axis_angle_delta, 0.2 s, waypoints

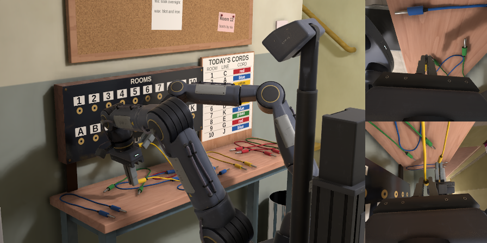R 512 108 153, -3 75 -67, -100 -4 0, 12. L 455 197 64, 0 -26 -97, 100 -3 0, 5. Base. Camera -757 1141 630, 70 -67 -24, -69 -72 0

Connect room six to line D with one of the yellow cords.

right position: 0.0 0.0 0.0; gripper: 0.0
left position: 0.0 0.0 5.0; rotation: -0.15 0.95 -0.28 0.1; gripper: 0.0
base: 0.0 0.0 0.0
